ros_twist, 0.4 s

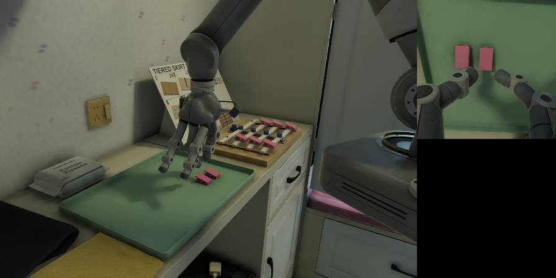R 453 253 78, 0 -1 -100, -48 88 -1, 22, tips 0 -24 176, 30 122 159, 0 22 178, -30 124 158. Base. Camera -228 649 418, 80 -49 -34, -51 -86 2

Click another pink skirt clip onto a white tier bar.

twist: {linear: {x: -0.002, y: 0.004, z: -0.014}, angular: {x: 0.00, y: 0.00, z: 0.00}}
gripper: {position: 0.023}
thumb: {thumb_x: 0.000, thumb_y: 0.000, thumb_z: 0.000}
index: {index_x: 0.000, index_y: 0.000, index_z: 0.000}
middle: {middle_x: 0.000, middle_y: 0.000, middle_z: 0.000}
ring: {ring_x: 0.000, ring_y: 0.000, ring_z: 0.000}
cmd_vel: {linear: {x: 0.000, y: 0.000}, angular: {z: 0.000}}
